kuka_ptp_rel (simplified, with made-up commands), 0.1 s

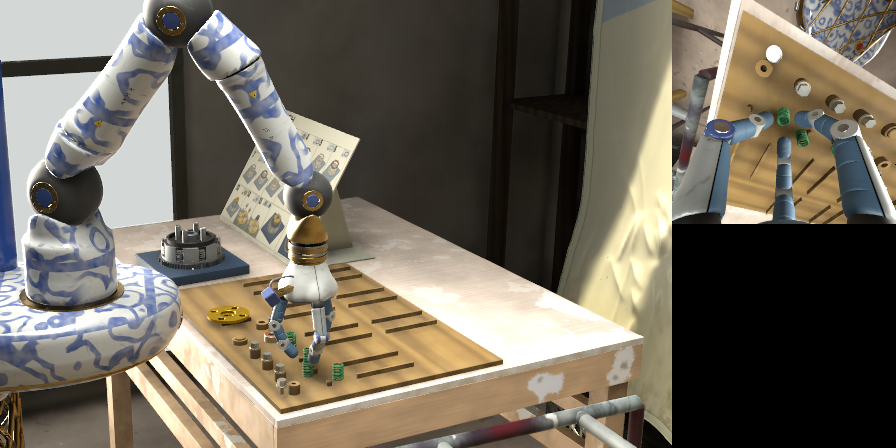R joints 33 30 19 124 -20 28 -100, 417 -105 54, 0 1 -100, -20 98 1, 29, tips 0 -22 147, 20 11 147, -20 12 146. Torso joints 531. Base. Camera 144 -1590 708, 20 94 -29, 98 -21 1

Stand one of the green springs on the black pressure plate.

PTP_REL {A1 -0.39, A2 0.67, A3 -0.44, A4 -0.07, A5 -0.37, A6 -0.60, A7 0.32}
GRIP(30.0)
